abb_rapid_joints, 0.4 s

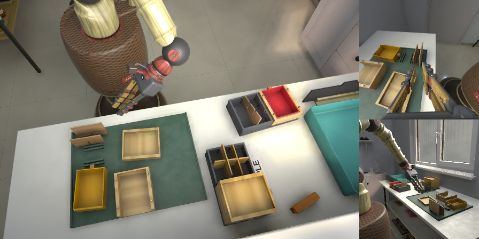R joints -10 -14 77 72 133 -74 137, 472 -116 151, -14 -74 -66, -98 19 -1, 20. Torso joints 164. Camera 939 -174 853, -40 25 -88, 55 84 -1
MoveAbsJ [-10.4,-14.3,77.0,72.2,132.9,-74.0,137.2], vmax, fine, tool0;
g_MoveTo 20.0;
Set_torso [164.0];

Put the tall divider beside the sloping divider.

MoveAbsJ [-0.1,-11.5,75.3,70.5,133.1,-75.2,137.2], vmax, fine, tool0;
g_MoveTo 20.6;
